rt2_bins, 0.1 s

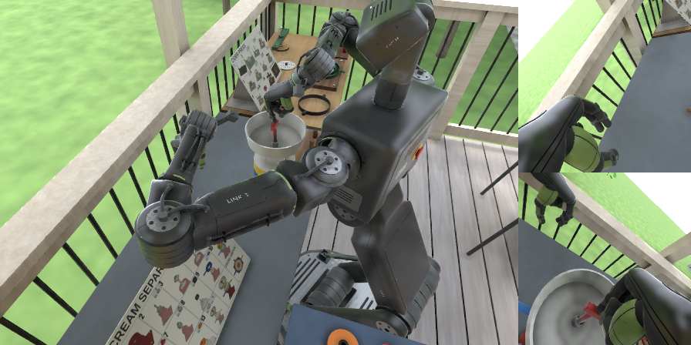R 332 6 366, 2 1 -100, 95 32 2, 0, tips 21 44 80, 17 50 125, 6 44 75, -10 40 66, -23 38 60. L 423 257 311, -1 0 -100, -98 18 1, 33, tips 15 -22 124, 23 -70 125, 6 -71 125, -10 -40 66, -21 -39 60. Base. Camera -175 636 964, 47 -51 -72, -74 -67 -1

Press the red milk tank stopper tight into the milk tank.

0 128 128 127 128 128 128 255 128 128 128 127 130 129 128 128 128 128 128 128 128 128 128 128 128 128 128 128 128 166 128 128 128 128 128 128 128 128 128 128 128 128 128 128 128 128 128 128
